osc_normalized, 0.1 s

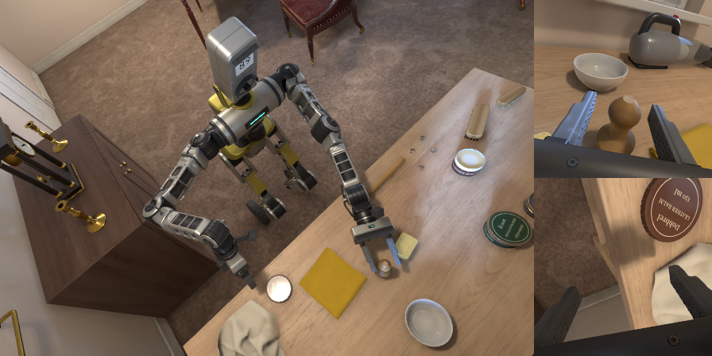R 499 -409 56, 32 -13 -94, 95 2 32, 98. L 771 -87 74, 87 -45 -20, -46 -89 0, 58. Camera 830 -307 927, -52 17 -84, 63 74 -24

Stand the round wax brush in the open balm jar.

[0.000, 0.000, 0.000, 0.000, 0.000, 0.000, -0.79, 0.000, 0.000, 0.000, 0.000, 0.000, 0.000, 0.66]
